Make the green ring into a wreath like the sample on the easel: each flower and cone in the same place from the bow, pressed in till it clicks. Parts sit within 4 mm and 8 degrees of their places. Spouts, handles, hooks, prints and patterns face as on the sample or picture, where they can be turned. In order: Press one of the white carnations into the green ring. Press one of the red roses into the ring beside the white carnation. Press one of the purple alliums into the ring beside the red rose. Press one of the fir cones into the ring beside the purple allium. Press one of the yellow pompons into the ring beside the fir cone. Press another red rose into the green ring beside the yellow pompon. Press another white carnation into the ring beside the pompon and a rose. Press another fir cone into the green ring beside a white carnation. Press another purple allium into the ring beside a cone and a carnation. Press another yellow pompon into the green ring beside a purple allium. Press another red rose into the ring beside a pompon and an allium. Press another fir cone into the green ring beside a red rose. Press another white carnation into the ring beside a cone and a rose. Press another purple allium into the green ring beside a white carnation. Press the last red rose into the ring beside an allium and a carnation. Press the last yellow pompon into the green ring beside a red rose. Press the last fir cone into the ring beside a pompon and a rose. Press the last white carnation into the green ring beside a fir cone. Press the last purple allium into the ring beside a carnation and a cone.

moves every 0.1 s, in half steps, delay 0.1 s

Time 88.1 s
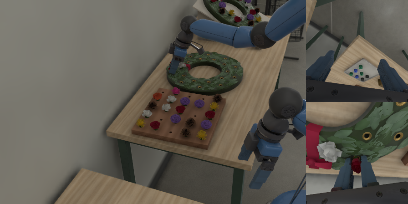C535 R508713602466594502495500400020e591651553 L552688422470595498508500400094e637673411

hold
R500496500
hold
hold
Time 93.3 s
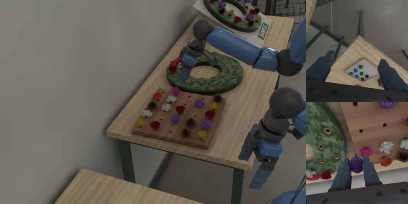C535 R518698565469594514456499410027e608667528 L552688422470595498508500400094e637673411

R505500597502512499500
R504502598500512500500
R506504594500510500500
R505512573501508502500
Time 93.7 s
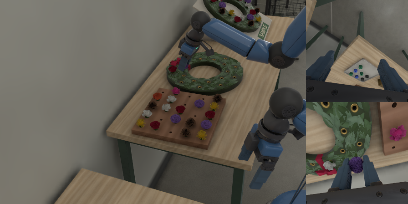C535 R519699586471594517448500414027e604664537 L552688422470595498508500400094e637673411

R504518550501506502500
R502512525
R500504507502502499500
hold
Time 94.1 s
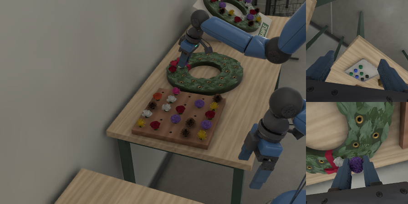C535 R519702596471594518445499416027e602662542 L552688422470595498508500400094e637673411

hold
hold
hold
R502522499
R502544499500500500490
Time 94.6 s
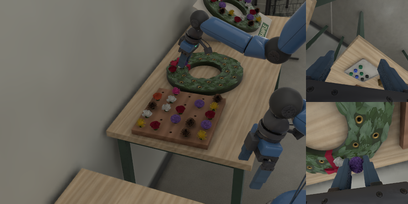C535 R519702596471594519445500416027e602662541 L552688422470595498508500400094e637673411

R502548499500500500490
R500536500500500500490
R500524500
R500514500
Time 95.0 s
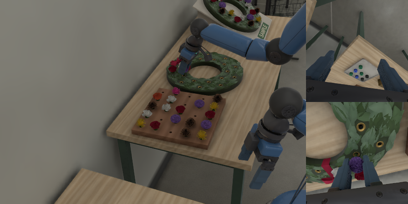C535 R520711595472594519445500416027e603662541 L552688422470595498508500400094e637673411

R500508500
R500506500
R500506500500500500490
R500510500
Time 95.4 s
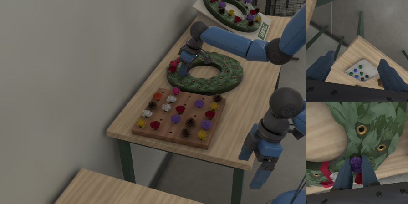C535 R519713595472594519445500416022e603662541 L552688422470595498508500400094e637673411

R500516500
R501520502
R501526502
R501530502499500498490
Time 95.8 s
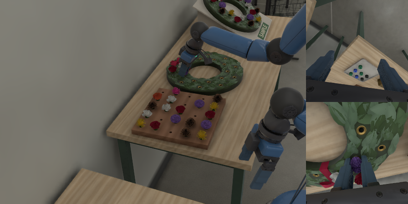C535 R519713595471594519445500416021e603662541 L552688422470595498508500400094e637673411

R500532500
R500530500
R503516501
R503500501
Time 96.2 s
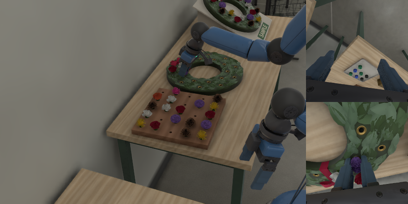C535 R519713595470593520445500416020e603662541 L552688422470595498508500400094e637673411

R503496501
hold
hold
hold
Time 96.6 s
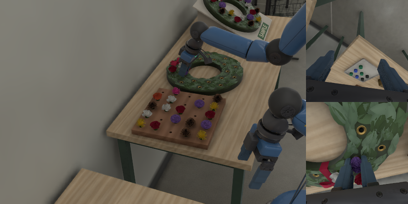C535 R519713595471594519445500416020e603663541 L551688422470595498508500400094e637673411

R500502500500500500500
R500506500500500500513
R500508500
hold
